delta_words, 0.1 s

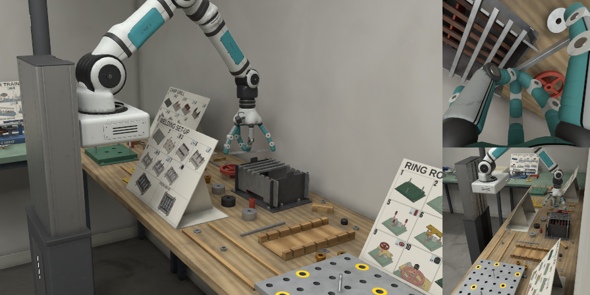R 99 490 1740, 2 100 -8, -25 8 96, 0, tips 0 -5 143, 89 -29 145, 6 6 145, -6 7 145, -89 -29 145. Base. Camera 654, 0 27 96, 100 -1 0

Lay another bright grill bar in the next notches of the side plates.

R right 40 up 2 near 34 tipnear 1 ccw 8 open 7t500518486i500500500m488485486r512484486l500500500 B500500500
